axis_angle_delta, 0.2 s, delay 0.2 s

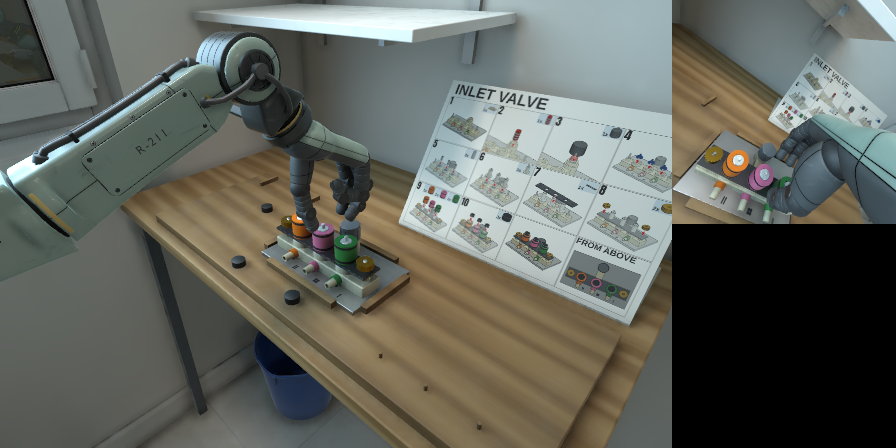R 373 -395 135, -1 -1 -100, 52 -86 0, 44, tips 19 24 149, 31 88 150, 8 88 151, -14 48 79. Base. Camera -176 -351 448, 85 -8 -52, -11 -99 -2

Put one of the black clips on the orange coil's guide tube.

position: 3.5 2.7 0.1; rotation: 0.00 -0.04 1.00 16.2; gripper: 3.5; thumb: 0.0 0.4 0.0; index: 0.0 -0.5 0.0; middle: 0.0 -0.5 0.0; ring: 0.0 0.1 0.0
base: 0.0 0.0 0.0
